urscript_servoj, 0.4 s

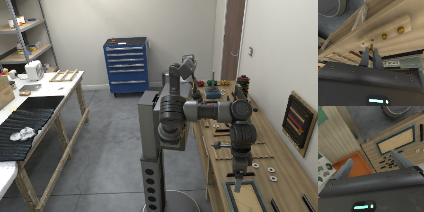R joints -5 140 7 97 -81 49 107, 378 -537 1279, 0 0 -100, 0 100 0, 110. L joints 8 107 -88 115 16 8 58, 222 561 854, 43 -27 -86, 55 83 1, 12. Torso joints 767. Base. Camera 266 -1260 2001, -21 84 -49, 98 22 -5
servoj([-0.0934, 2.4414, 0.1200, 1.6922, -1.4057, 0.8542, 1.8665]) # right
rq_move(0) # right
servoj([0.1417, 1.8707, -1.5377, 2.0112, 0.2791, 0.1400, 1.0167]) # left
rq_move(226) # left
set_torso([0.767])
set_base([0.000, 0.000, 0.0000])

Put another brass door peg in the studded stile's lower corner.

servoj([0.1441, 1.8743, -1.5338, 2.0906, 0.3310, 0.0291, 0.7668]) # left
rq_move(255) # left
set_base([0.000, 0.000, -0.0005])
